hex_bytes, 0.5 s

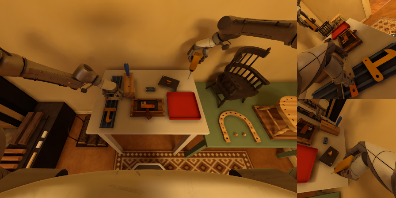R 290 459 609, 2 100 4, -90 0 43, 36, tips 14 23 134, 24 75 135, 7 75 135, -11 75 131. L -224 624 443, 2 100 0, -100 2 1, 84, tips 11 -2 134, 25 -101 135, 7 -102 135, -11 -46 61. Base. Head 0 55. Camera 683, 0 82 57, 100 0 0

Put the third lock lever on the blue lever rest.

801804800800800800CCD80080080080080080080080080080080080071A96D9828008008005688008008008008008008008008008007F4801800800800800800
